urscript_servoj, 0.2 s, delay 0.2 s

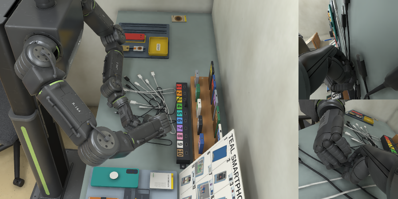R joints 53 38 -89 89 106 -55 -49, 368 -71 -3, -38 -1 -92, 0 100 -1, 4, tips 15 28 90, 15 51 91, 6 37 56, -8 34 50, -18 33 46. L joints 24 26 -86 110 -24 -44 -4, 361 -73 11, 80 -4 -60, 5 100 0, 0, tips 14 -32 89, 16 -42 90, 6 -37 57, -9 -35 51, -18 -34 46. Torso joints 794. Base. Camera 492 -991 1109, -7 70 -71, 99 11 0
servoj([0.9268, 0.6562, -1.5578, 1.5463, 1.8434, -0.9528, -0.8529]) # right
rq_move(244) # right
set_thumb([0.015, 0.028, 0.090]) # right
set_index([0.015, 0.051, 0.091]) # right
set_middle([0.006, 0.037, 0.056]) # right
set_ring([-0.008, 0.034, 0.050]) # right
set_little([-0.018, 0.033, 0.046]) # right
servoj([0.4251, 0.4489, -1.4983, 1.9241, -0.4270, -0.7700, -0.0663]) # left
rq_move(255) # left
set_thumb([0.014, -0.032, 0.089]) # left
set_index([0.016, -0.042, 0.090]) # left
set_middle([0.006, -0.037, 0.057]) # left
set_ring([-0.009, -0.035, 0.051]) # left
set_little([-0.018, -0.034, 0.046]) # left
set_torso([0.794])
set_base([0.000, 0.000, 0.0000])

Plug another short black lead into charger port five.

servoj([0.9240, 0.6571, -1.5566, 1.5455, 1.8450, -0.9509, -0.8574]) # right
rq_move(255) # right
set_thumb([0.017, 0.045, 0.080]) # right
set_index([0.019, 0.034, 0.081]) # right
set_middle([0.006, 0.037, 0.054]) # right
set_ring([-0.008, 0.034, 0.048]) # right
set_little([-0.018, 0.034, 0.044]) # right
servoj([0.4128, 0.4763, -1.5055, 1.9996, -0.4284, -0.8184, -0.0835]) # left
set_thumb([0.014, -0.034, 0.089]) # left
set_index([0.016, -0.042, 0.091]) # left
set_ring([-0.009, -0.035, 0.050]) # left
set_little([-0.017, -0.034, 0.045]) # left
set_base([0.000, 0.000, -0.0001])
